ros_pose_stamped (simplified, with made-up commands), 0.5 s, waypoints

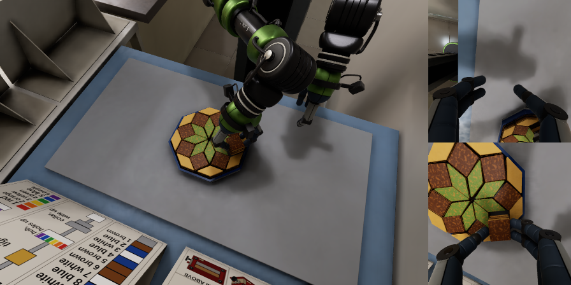R 534 69 85, 0 0 -100, -72 70 0, 33, tips 0 -25 145, 12 25 147, -12 25 146. L 389 202 97, 0 0 -100, 100 10 0, 47, tips 0 33 146, 12 -31 147, -12 -31 146. Base. Camera 783 116 587, -41 -17 -90, -39 92 0
right_pose: {position: {x: 0.5339, y: 0.0690, z: 0.0850}, orientation: {x: -0.388, y: 0.922, z: -0.001, w: 0.002}}
right_gripper: {position: 0.0331}
right_thumb: {thumb_x: 0.0000, thumb_y: -0.0252, thumb_z: 0.1454}
right_index: {index_x: 0.0115, index_y: 0.0250, index_z: 0.1467}
right_middle: {middle_x: -0.0115, middle_y: 0.0249, middle_z: 0.1464}
left_pose: {position: {x: 0.3888, y: 0.2019, z: 0.0971}, orientation: {x: 0.672, y: 0.740, z: -0.001, w: 0.002}}
left_gripper: {position: 0.0469}
left_thumb: {thumb_x: 0.0000, thumb_y: 0.0325, thumb_z: 0.1456}
left_index: {index_x: 0.0115, index_y: -0.0315, index_z: 0.1467}
left_middle: {middle_x: -0.0115, middle_y: -0.0314, middle_z: 0.1463}
base: {forward: 0.0000, left: 0.0000, turn_left: 0.000}

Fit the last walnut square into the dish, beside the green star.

right_pose: {position: {x: 0.5323, y: 0.0673, z: 0.0662}, orientation: {x: -0.392, y: 0.920, z: -0.001, w: 0.001}}
right_gripper: {position: 0.0292}
right_thumb: {thumb_x: 0.0000, thumb_y: -0.0231, thumb_z: 0.1450}
right_index: {index_x: 0.0115, index_y: 0.0235, index_z: 0.1464}
right_middle: {middle_x: -0.0115, middle_y: 0.0230, middle_z: 0.1460}
left_gripper: {position: 0.0470}
left_thumb: {thumb_x: 0.0000, thumb_y: 0.0331, thumb_z: 0.1456}
left_index: {index_x: 0.0115, index_y: -0.0307, index_z: 0.1467}
left_middle: {middle_x: -0.0115, middle_y: -0.0316, middle_z: 0.1463}
base: {forward: 0.0000, left: 0.0001, turn_left: 0.000}
